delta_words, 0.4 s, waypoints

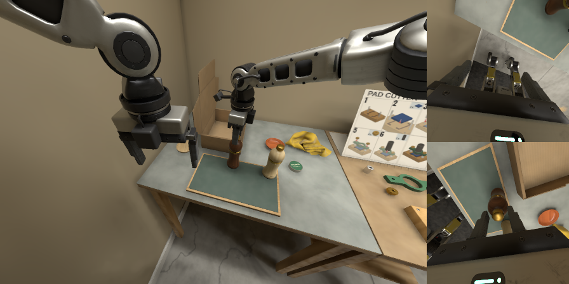R 85 335 394, 0 100 0, 38 0 93, 41. L -101 239 204, 0 100 0, 100 0 -7, 110. Base. Camera 507, 0 67 74, 100 0 0

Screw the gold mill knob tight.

R up 2 ccw 44 L right 0 B500500500
